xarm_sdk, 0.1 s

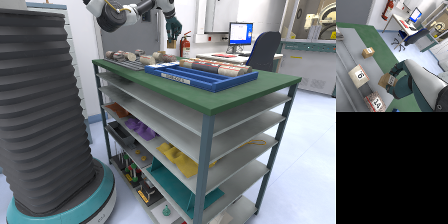R 588 -407 1009, -1 0 -100, 100 1 -1, 24, tips 15 29 124, 23 68 125, 7 68 125, -10 41 57, -22 41 52. Base. Camera -421 -917 1060, 81 42 -41, 47 -88 1
arm.set_servo_cartesian([588.0, -407.2, 1008.9, -179.5, 0.0, 90.5])
arm.set_gripper_position(213)
arm.move_thumb(15.5, 29.2, 123.8)
arm.move_index(23.1, 68.2, 125.2)
arm.move_middle(6.8, 68.4, 124.7)
arm.move_ring(-9.7, 41.2, 57.1)
arm.move_little(-21.5, 41.2, 51.9)
base.move(0.0, 0.0, 0.0)

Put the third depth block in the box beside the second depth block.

arm.set_servo_cartesian([538.4, -440.0, 1004.9, -179.5, -0.1, 109.5])
arm.set_gripper_position(83)
arm.move_thumb(19.3, 61.0, 110.3)
arm.move_index(21.6, 51.4, 119.5)
arm.move_middle(5.6, 52.9, 118.1)
arm.move_ring(-10.5, 41.8, 56.5)
arm.move_little(-21.1, 40.9, 52.2)
base.move(-0.1, -0.2, 0.0)
